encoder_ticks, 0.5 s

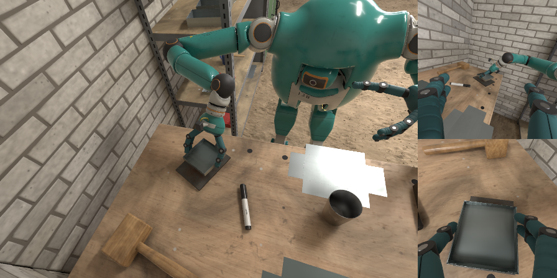R joints 63 87 -35 130 -127 85 -15, 521 -340 57, 60 -20 -78, -26 -96 5, 100, tips 0 -61 145, 12 55 147, -12 58 146. L joints 43 39 13 139 -86 64 -93, 399 80 231, 29 -95 -7, -94 -30 13, 126, tips 0 75 145, 12 -74 147, -12 -74 147. Torso joints 414. Camera 852 -118 640, -54 -30 -79, -31 94 -14
2763,3034,1652,3526,606,3009,1874,100,0,-61,145,12,55,147,-12,58,146,2540,2493,2196,3627,1064,2777,992,126,0,75,145,12,-74,147,-12,-74,147,414

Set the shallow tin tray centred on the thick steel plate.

2731,3016,1631,3514,557,2983,1881,98,0,-59,146,12,55,147,-12,55,147,2540,2492,2196,3627,1064,2777,992,126,0,75,145,12,-74,147,-12,-74,147,414
